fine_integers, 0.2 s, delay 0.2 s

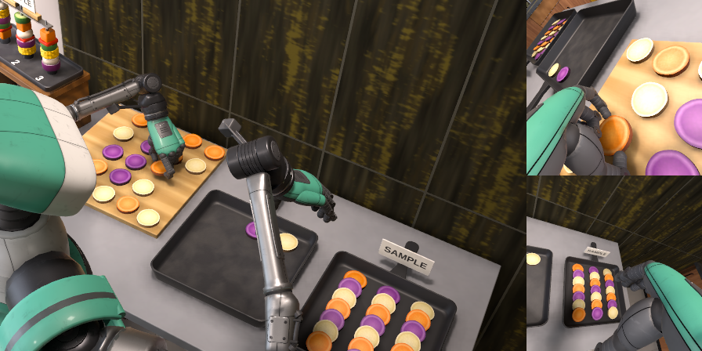R 436 -155 396, 0 0 -100, 100 0 0, 96, tips 15 -12 123, 21 106 124, 4 106 125, -13 107 122, -28 104 102. L 460 395 33, 0 1 -100, -2 100 1, 30, tips 15 -16 109, 16 -77 109, 6 -44 64, -9 -41 57, -21 -41 51. Base. Camera -120 -788 1278, 44 58 -68, 85 -52 10
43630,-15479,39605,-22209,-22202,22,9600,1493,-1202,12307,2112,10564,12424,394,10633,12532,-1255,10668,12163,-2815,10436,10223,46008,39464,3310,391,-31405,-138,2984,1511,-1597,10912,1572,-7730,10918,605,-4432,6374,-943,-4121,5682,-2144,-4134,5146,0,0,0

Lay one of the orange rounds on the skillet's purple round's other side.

43593,-15540,39602,-22208,-22203,9,9600,1492,-1200,12307,2112,10562,12425,393,10631,12533,-1256,10666,12164,-2815,10434,10224,46171,38981,4057,401,-31405,-126,1510,1553,-2162,10867,1594,-7215,10787,605,-4469,6238,-1005,-4276,5540,-2106,-4119,5146,-7,-5,-3
